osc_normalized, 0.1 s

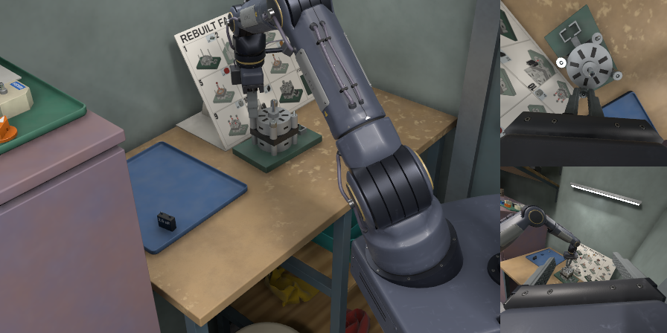R 349 -121 489, 55 83 -7, 78 -48 39, 110. L 582 296 113, -1 1 -100, -99 16 1, 16. Base. Camera -668 588 857, 80 -18 -58, -25 -97 -5

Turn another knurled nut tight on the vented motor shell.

[0.000, 0.000, 0.000, 0.000, 0.000, 0.000, -1.00, 0.000, 0.000, 0.000, 0.000, 0.000, 0.000, 0.44, 0.000, 0.000, 0.000]
